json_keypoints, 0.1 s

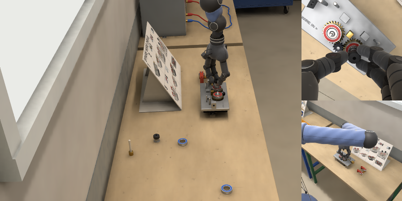R 560 -348 119, 0 0 -100, 52 -86 0, 14, tips 0 -17 176, 15 19 178, -15 19 178. Base. Camera 829 1416 1124, 2 -85 -52, -100 3 -8
{"arm": {"points": [559.7, -348.2, 239.4, 551.3, -333.4, 119.4, 568.6, -362.1, 119.3], "thumb": [0.0, -17.2, 176.0], "index": [15.2, 18.5, 177.7], "middle": [-15.2, 19.1, 177.8]}, "base": [0.0, 0.0, 0.000]}

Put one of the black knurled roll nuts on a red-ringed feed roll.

{"arm": {"points": [559.4, -347.8, 234.7, 554.5, -338.8, 114.8, 564.9, -355.9, 114.7], "thumb": [0.0, -7.2, 172.0], "index": [15.2, 11.5, 175.2], "middle": [-15.2, 10.5, 174.9]}, "base": [-0.1, 0.0, 0.000]}
